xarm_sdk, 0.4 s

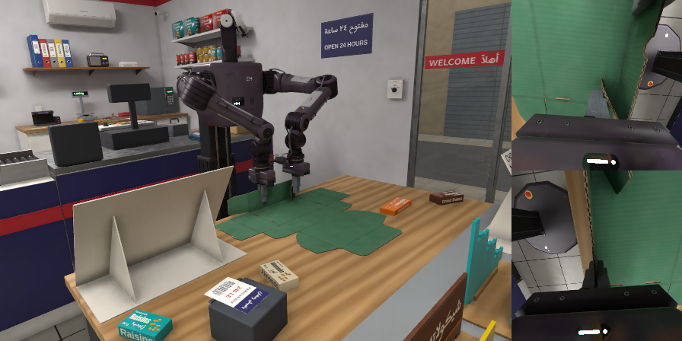R 358 -109 40, 0 1 -100, 100 -1 0, 3. L 411 31 53, 0 0 -100, -100 1 0, 0. Base. Camera 1311 -960 493, -73 63 -25, 66 75 -5
right.set_servo_cartesian([358.3, -109.1, 39.7, 180.0, -0.5, 89.3])
right.set_gripper_position(21)
left.set_servo_cartesian([411.1, 30.8, 52.5, 180.0, 0.2, -90.5])
left.set_gripper_position(0)
base.move(0.0, 0.0, 0.0)

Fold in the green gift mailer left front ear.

right.set_servo_cartesian([358.4, -108.6, 39.6, 180.0, -0.5, 89.5])
right.set_gripper_position(7)
left.set_servo_cartesian([384.7, 11.6, 52.9, 180.0, 0.2, -90.5])
left.set_gripper_position(2)
base.move(-0.1, 0.1, 0.0)
